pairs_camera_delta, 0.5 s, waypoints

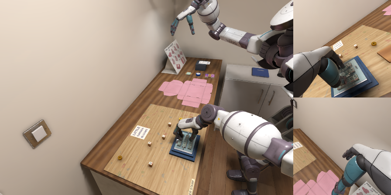R 260 -467 1136, 8 83 56, -98 -4 19, 119, tips 21 -14 152, 30 130 154, 6 130 155. L 223 227 900, 8 83 56, 91 17 -38, 32, tips 21 -30 153, 30 -82 155, 6 -83 154. Base. Camera 1644, -8 -83 -56

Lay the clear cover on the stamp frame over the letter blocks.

L: position x=+0 y=+0 z=+0 rotation rx=+0.0 ry=+0.0 rz=+0.1 grip=+16 thumb thumb_x=+0 thumb_y=+7 thumb_z=+0 index index_x=+0 index_y=-11 index_z=-1 middle middle_x=+0 middle_y=-7 middle_z=+0 | base forward=+0 left=+0 turn_left=+0.0
